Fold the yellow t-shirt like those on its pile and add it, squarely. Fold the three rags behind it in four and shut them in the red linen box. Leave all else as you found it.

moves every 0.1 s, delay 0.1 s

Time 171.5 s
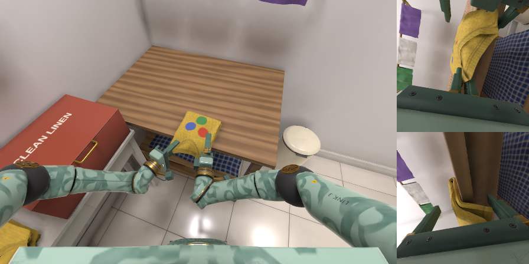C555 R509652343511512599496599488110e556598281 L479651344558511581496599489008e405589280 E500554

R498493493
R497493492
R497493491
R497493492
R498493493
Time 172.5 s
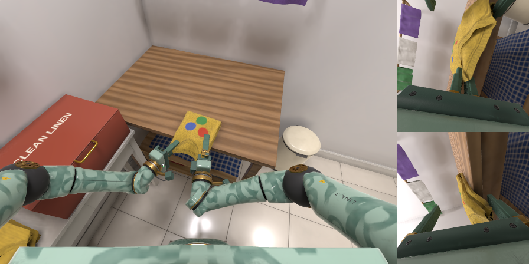C555 R506643336511512599496599488110e561598281 L479651344558511581496599489008e405589280 E500554

R500490498
R500490499
R499489499
hold
R500497500
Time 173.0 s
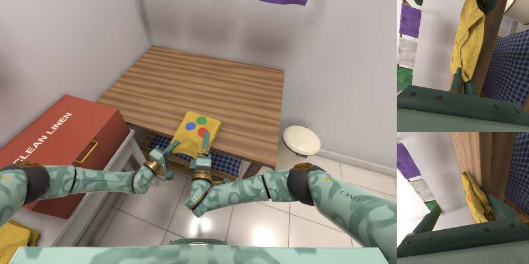C555 R506638335511512599496599488110e563597282 L479651344558511581496599489008e405589280 E500554

hold
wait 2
R500500499
R499503500500500500492
R498510502
R497513503500500500492
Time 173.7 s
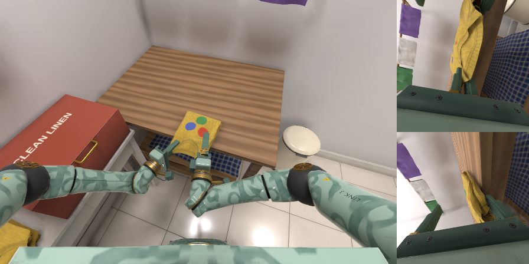C555 R506640336511512599496599489102e562597282 L479651344558511581496599489008e405589280 E500554

hold
R499502500500500500492
hold
R500500500500500500496
hold
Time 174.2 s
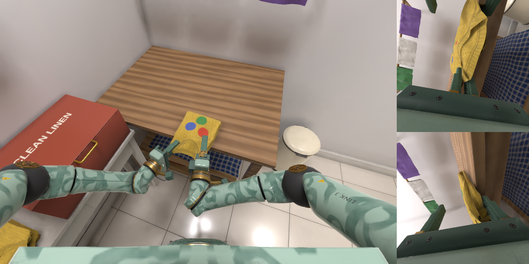C555 R505642336511512599496599489083e560598281 L479651344558511581496599489008e405589280 E500554

hold
hold
R499506499500500500492
R499511498
R499509498500500500492
hold
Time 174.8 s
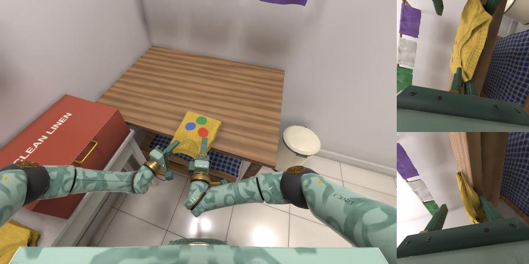C555 R505645336511512599496599489067e559599280 L479651344558511581496599489008e405589280 E500554

R501500500500500500492
hold
R500500500500500500497
hold
R500500499500500500492
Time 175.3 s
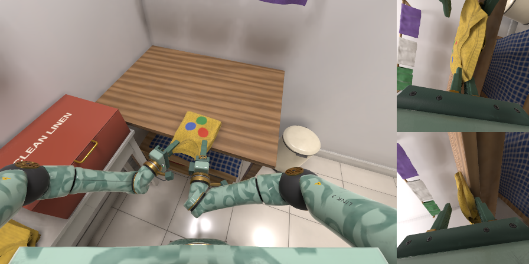C555 R505646336511512599496599489056e558599280 L479651344558511581496599489008e405589280 E500554

R500504499
R500509499500500500492
R499509498
R499504499500500500492
hold
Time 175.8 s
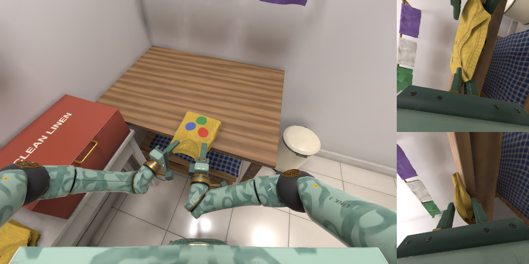C555 R505649336511512599496599489032e557600278 L479651344558511581496599489008e405589280 E500554

R501499500500500500497
hold
hold
R500505499500500500492
R499509499
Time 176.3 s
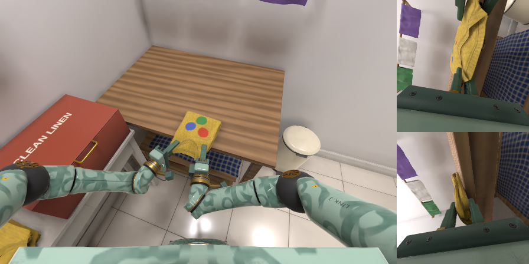C555 R505649336511512599496599489021e556600278 L479651344558511581496599489008e405589280 E500554

R499507499500500500492
R500502499
R500500499500500500495
hold
R500500500500500500497
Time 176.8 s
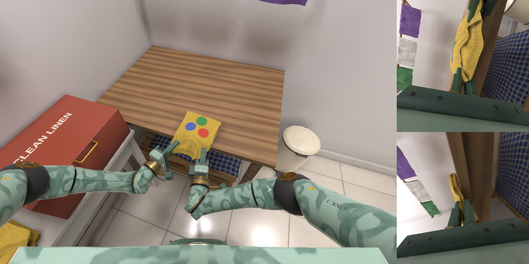C555 R505651335512511599496599489008e555600277 L479651344558511581496599489008e405589280 E500554

hold
hold
R501487501496500501500 L500487502496499501500
R501474502493500502497e521487517 L501474504493499502500
R502467505492500503500 L502467506492500503500
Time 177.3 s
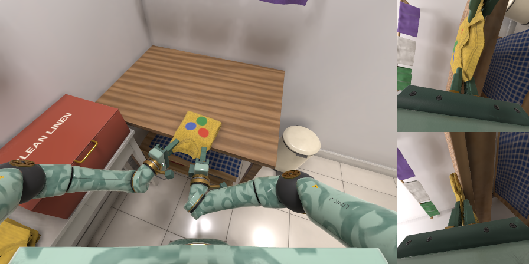C555 R505646336511517598494599484007e560598281 L479646345557516581495599484008e401585281 E500554

R503469506492500503500 L503467507493501503500e484471512
R504469508493500502500 L503467509493501502500e487471513
R504470510494500502500 L504468510493500502500e491472513
R505471512494501502500 L506469511493500502500
R505471514493501503500 L506469513493500502500
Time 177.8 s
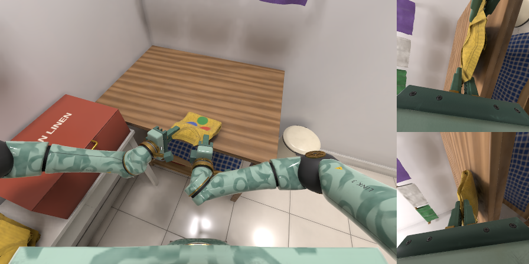C555 R507630340510530595490595471007e569590288 L480630350556529578490595471008e394571287 E500554

R506472515493500502500 L507470514493500502500
R506472516493500502500 L507471515493500502500
R507474517494500502500 L508472517494501502500e507466518
R508475519494501502500 L508472520494501502500
R508475519494500503500 L508472521493500502500
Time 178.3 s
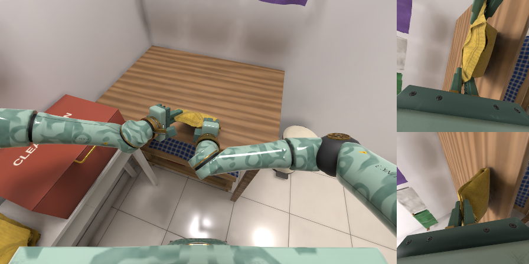C555 R510617349509541591486591460007e576581294 L484615358555540573486591461008e396555295 E500554

R508474518494500503500 L508473518493499502500
R506472515494499502500 L506471513494499502500
R505471513495498501500 L503470508495498502500
R503468511496497501500 L501468505496497502500
R503466509496496501500 L501466503497496501500
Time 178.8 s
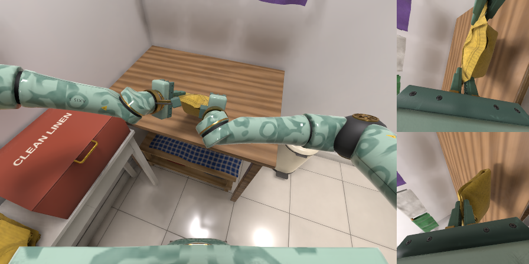C555 R513602357505549587485586452007e582570299 L486600365552549571485586452007e401536300 E500554

R502466507497495501500 L501466501497495501500e508461501
R501466505497495501500 L500466501497495501500e508462499
R498467502498494501500 L498467499498494501500e507466497
R495468500499493500500e505488502 L495468497499492500500e504469494
R492470498499492500500e505480505 L491470493499492500500
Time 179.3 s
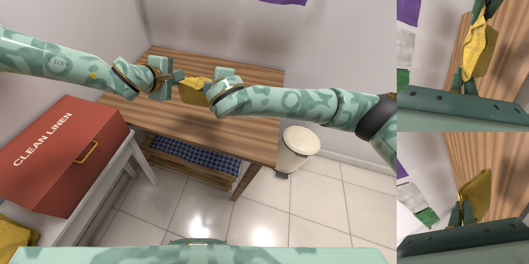C555 R513585359495553585489584447007e586560301 L485583365543552574489584447007e404518299 E500554

R489469497500492500500 L489470491500492500500
R486470495500492500500 L485471487500491500500e487484487
R483471494500491500500 L482471483500491500500e484487485
R480471492500491500500 L479472480500492500500e484483482
R480474491500492500500 L480474481500492500500e486483482
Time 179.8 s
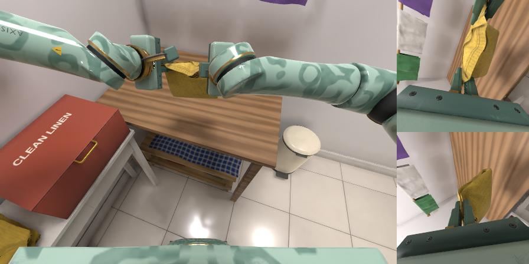C555 R505569356482552583497584446007e586550304 L477568358532551579497584446007e398508292 E500554

R487484493 L487484487
R496494497499498500500 L495494495
hold
hold
hold
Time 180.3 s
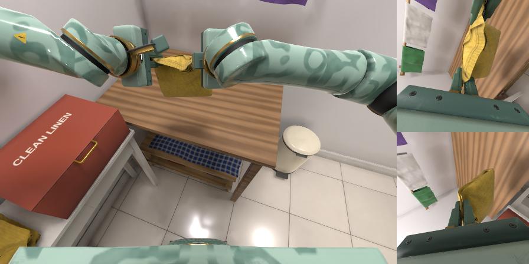C555 R502565355479553582500584446007e585547304 L474563355529552581500584446007e395505288 E500554

hold
R500500500
hold
L500499499
hold
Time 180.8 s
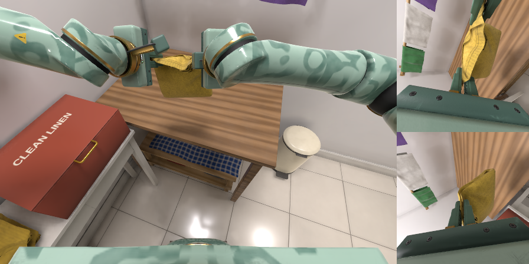C555 R502565355479553582500584446007e585547304 L474563355529552581500584446007e395506288 E500554

hold
hold
hold
hold
hold
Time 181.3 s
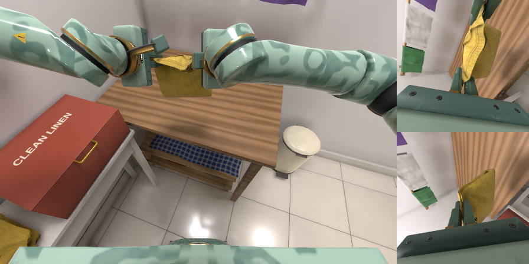C555 R502565355479553582500584446007e585547304 L474563355529552581500584446007e395505288 E500554

hold
hold
hold
hold
hold
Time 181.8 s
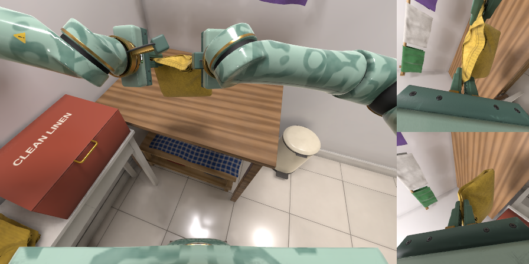C555 R502565355479553582500584446007e585547304 L474563355529552581500584446007e395505288 E500554

hold
B500500505
B500501513
B500501521
B500501529
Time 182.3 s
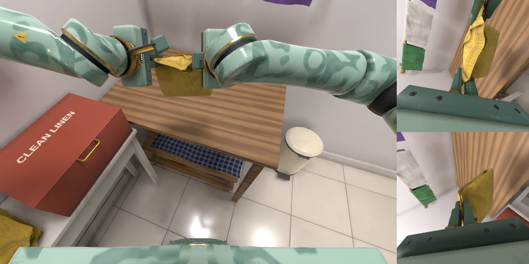C555 R502565355479553582500584446007e585547304 L474563355529552581500584446007e395505288 E500554

B500502538
B500502546
B500503553
B500503559
B501503565
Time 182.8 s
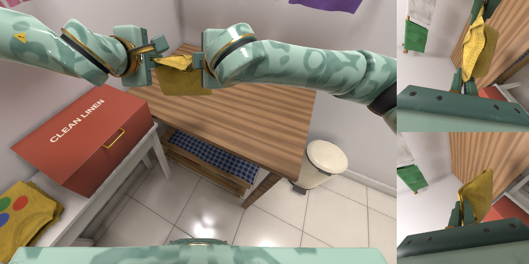C555 R502565355479553582500584446007e587547303 L474563355529552581500584446007e397505291 E500554

B501503571
B500504576
L500499499500499500500 B500504580
B500504583
B500505585
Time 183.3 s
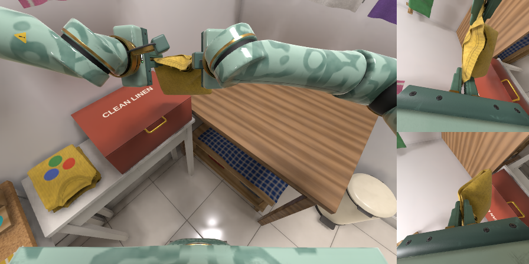C555 R502565355479553582500584446007e585547304 L474563355528552581500584446007e396505289 E500554

B500505586
B501504586
B500504585
B500504584
B500504582
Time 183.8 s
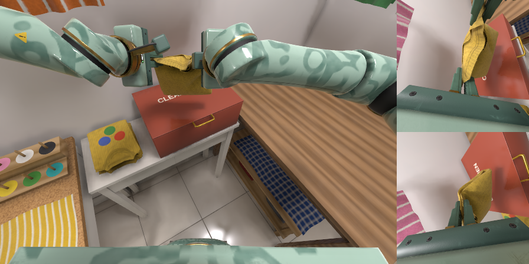C555 R502565355479553582500584446007e587547302 L474563355528552581500584446007e398505291 E500554

B501504579
B500504574
B500504569
B500503563
B500503557
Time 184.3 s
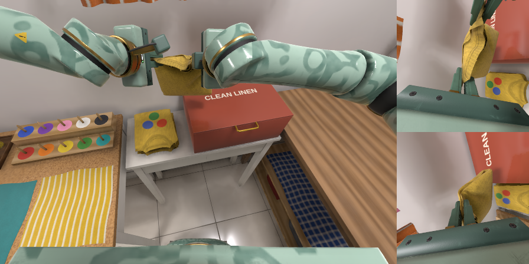C555 R502565355479553582500584446007e587547302 L474563355528552581500584446007e398505291 E500554

B500503551
B501502543
B501501535
B500501527
B500501518
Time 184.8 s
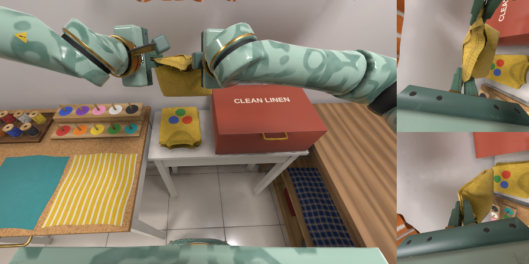C555 R502565355479553582500584446007e585547304 L474563355528552581500584446007e396505288 E500554

B500501510
hold
hold
hold
hold
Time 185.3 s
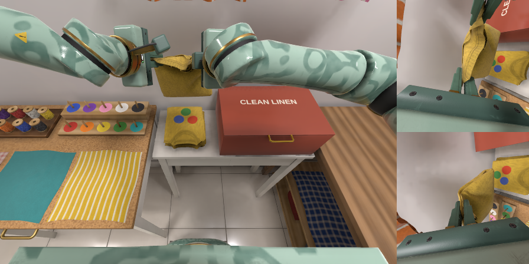C555 R502565355479553582500584446007e584547304 L474563355528552581500584446007e396505289 E500554

hold
hold
hold
hold
hold
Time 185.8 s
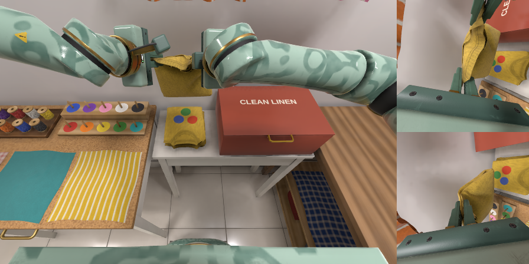C555 R502565355479553582500584446007e585547304 L474563355528552581500584446007e396505289 E500554

hold
hold
R498507511 L498507511
R497515522 L496515523
R496521528 L495520529
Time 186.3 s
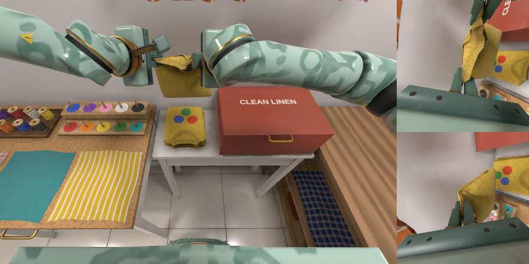C555 R501568359479553582500584445007e583549305 L473566359528552581500584446007e396508291 E500554

R496521527 L496520527
R496522523 L496520523
R496522520501499500500e494498502 L496521521
R497523520e494488504 L496523520500499499500
R498523519e493485504 L496524518
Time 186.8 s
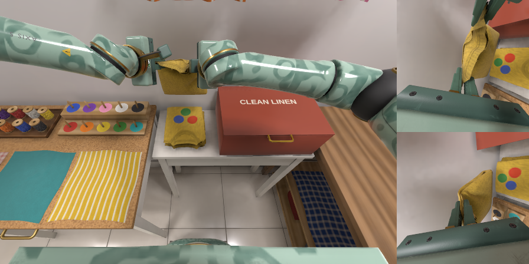C555 R499579371479553582500584446007e580551305 L471576371528552581500584446007e398515295 E500554

R498525516e491491504 L497525516
R497525514e489495503 L497525514500500500500
R498527514e490499502 L497527512
R498528513e488504502 L497528512
R499531512e487504502 L498530510
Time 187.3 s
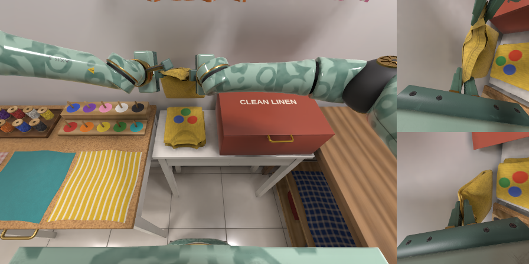C555 R498594380478553582500584446007e574548307 L470592380528552581500584446007e402528300 E500554

R498531510e486506501 L498530510
R499531509 L498531508
R499531506 L498530505
R499520503 L499519502
hold
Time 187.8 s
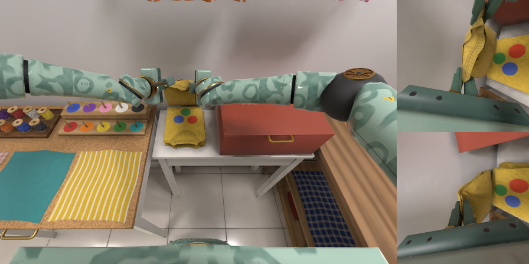C555 R497610385478553582500584446007e568554307 L469607383528552581500584446007e404539302 E500554

L500499499
hold
hold
hold
hold
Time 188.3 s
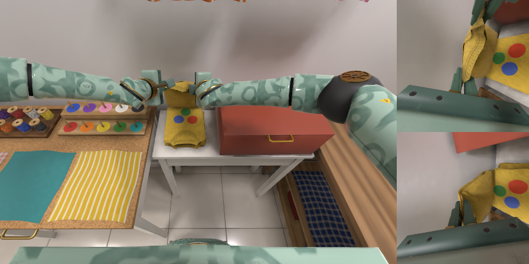C555 R497610384478553582500584446007e568554307 L469607384528552581500584446007e404540302 E500554

hold
hold
hold
hold
hold
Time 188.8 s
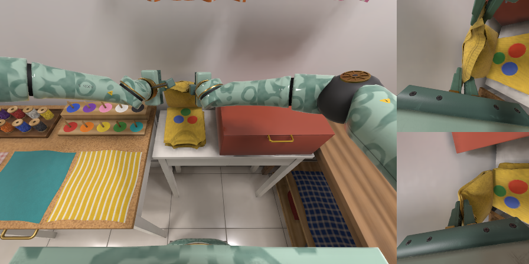C555 R497610385478553582500584446007e568554307 L469607384528552581500584446007e404540302 E500554

hold
hold
hold
hold
hold
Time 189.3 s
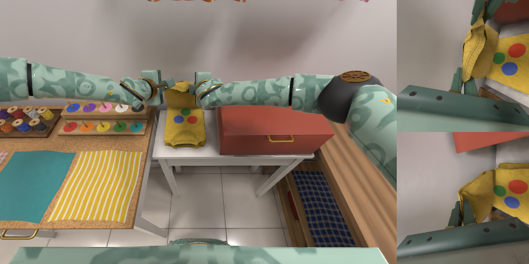C555 R497610385478553582500584446007e568554307 L469607384528552581500584446007e404540302 E500554

R500507497 L500507496
R500514494 L500515492e500510500
R500516490501499499500 L500518489501500500500
R501513488502500499500 L501515487
R501512486502500500500 L500513485502499500500
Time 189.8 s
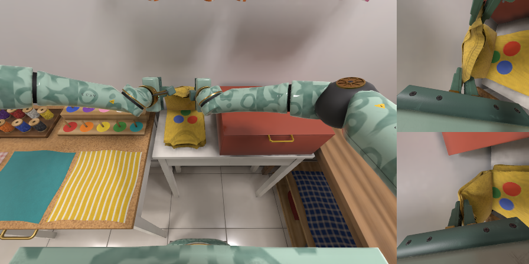C555 R497615381478552582501585447007e568558306 L469613380528551581500585447007e404544301 E500554

R501511484502500500500 L500512482502499500500
R501511483502500500500 L500512482502500500500
R501511484503500500500 L501512483503500499500
R501512484 L501513483503500499500
R501513484502500499500 L501513483
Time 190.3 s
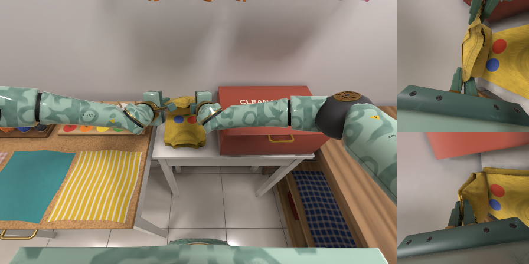C555 R497621374478549584500586450007e571563304 L469619372528548583500587450007e401551299 E500554

R501512485502500499500 L501512484502500500500
R501513485502500500500 L501513485502500500500e500512496
R501513486503500500500 L501514485502500500500
R501514487 L501515485502500500500
R500514487502499500500 L501516486502500500500
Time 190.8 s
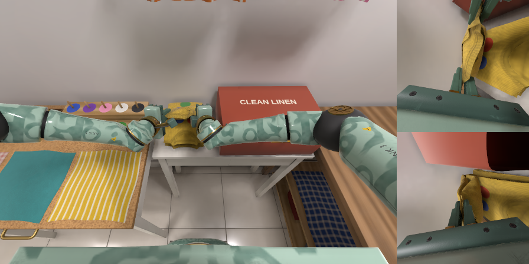C555 R498629366478546586500588453007e572571301 L470628363528545585500588453007e400560296 E500554

R500514488503500500500 L500516487503500500500
R501515489 L501517488
R500514491502500500500 L500515489502500500500
R500508494 L500509493
R500503497
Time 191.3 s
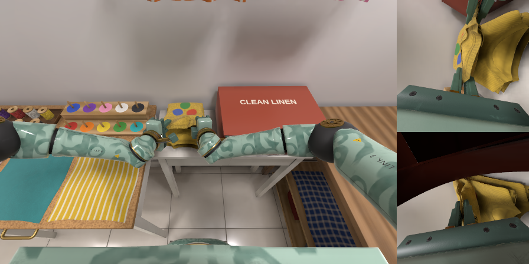C555 R498636361478543588500590456007e571577298 L470635358528542586500590456007e400567293 E500554

hold
hold
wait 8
R500503497501500499500 L500504496501499499500
R500507495 L500508494e503506499
R500510493501500500500 L500511492501500500500
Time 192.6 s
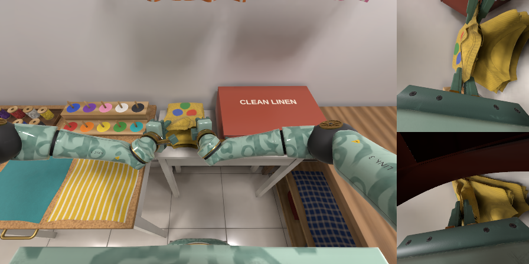C555 R498637360478542588500590457007e571578297 L470637357527541587501590457007e401569292 E500554

R500509493502500500500 L500510493502500500500
R499510493 L499512493
R499510494502499500500 L499511494502500500500
R499511495 L499511494
R499511495501500500500 L499510495501500500500
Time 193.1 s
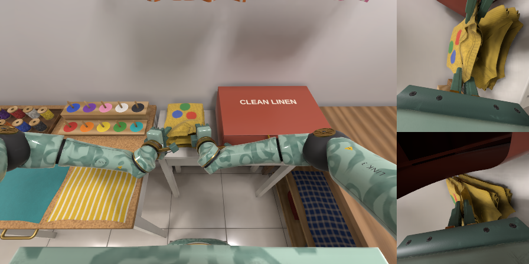C555 R498643357478540589500591459007e569582294 L470643354528539588500591459007e402574290 E500554

R500506497 L499506497501500500500
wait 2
R500500500
hold
L500500500
hold
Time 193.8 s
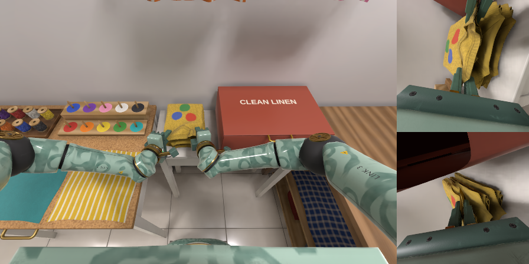C555 R498645356478539589500591460007e568584294 L470645353528538588500592460007e402575290 E500554

hold
R502500498501500500500 L500500499
R504500495 L500500498501500500500
R506501494502500499500 L501500498
R506500494 L501500498502500500500
R504500496501500500500
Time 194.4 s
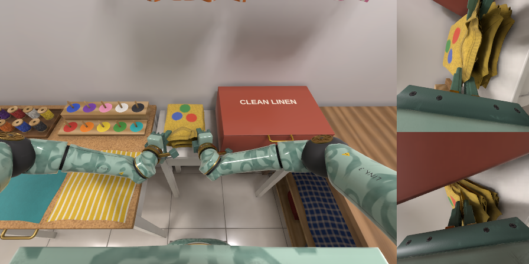C555 R500645354478538590501592461007e570584293 L470645352528537589500592462007e402576289 E500554

L500500499
hold
hold
hold
R500498499500500500515 L500498500500500500515
R500496499 L500496500
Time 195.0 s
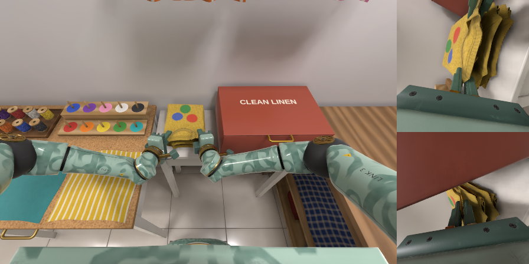C555 R500644354478537590500593463019e571584293 L470645352528536589500593462011e402576289 E500554

hold
L500499500
hold
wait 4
R501499494 L499499494
R502498487 L498498488
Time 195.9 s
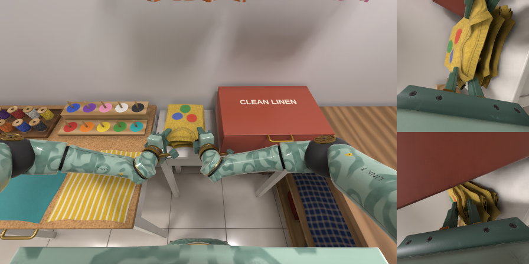C555 R500644353478537590500592462022e572584292 L470644352528536589500593462022e402576289 E500554

R502498483 L497498484e494500496
R502498483 L497498484e494500496
R502498484 L497497484e493501495
R502497484 L497497483e493502494
R501496483 L497497483
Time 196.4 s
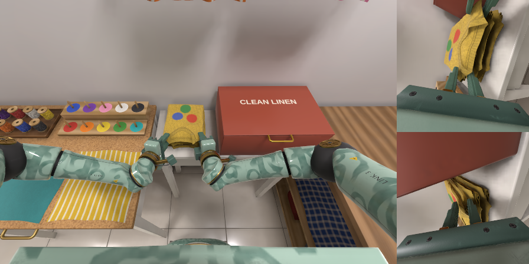C555 R501643345478538590500592461022e576586290 L468643344528537589500593462022e398576286 E500554

R502496483 L498496483
R502496484 L498495485
R502495486 L497494487
R503494487 L497494488
R504493487 L497493488
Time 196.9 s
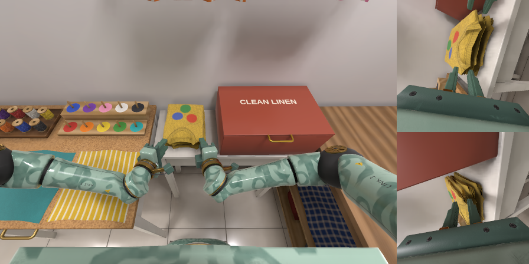C555 R502641337478537590500592462022e579588287 L467641336528537589500592462022e394576283 E500554

R504492487 L498492488
R504491487 L497491489
R505490488 L497490490e494495498
R505489489 L497488491
R505488489 L497487492
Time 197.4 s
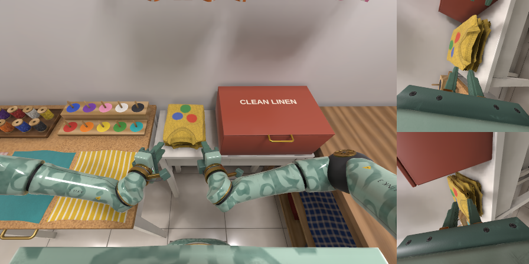C555 R505636330478537590500592462022e584588285 L465636330528537589500592462022e390574281 E500554

R506487489 L497487492
R506485490 L497486493
R506486492 L497486494
R503491495 L498491497
L499496499
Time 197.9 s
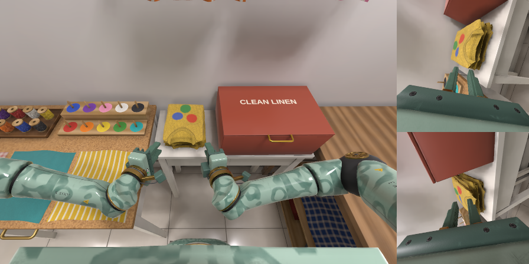C555 R507629325478537590500592462022e588588284 L464630327528537589500592462022e386572279 E500554

hold
hold
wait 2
E494491
E479467
E459435
